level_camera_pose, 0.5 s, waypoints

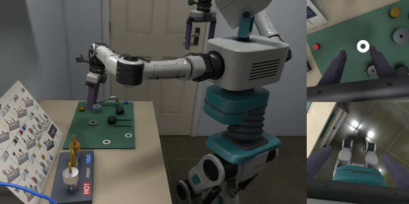R 243 323 1299, 0 100 0, 86 0 51, 128. L -248 565 1073, -18 98 1, 9 1 100, 58. Base. Camera 685, 3 45 89, 100 -6 0
R561581575500600500586500551128 L438641518482598501509501600058 B500500500

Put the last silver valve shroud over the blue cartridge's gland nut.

L437655553476597500501500600058
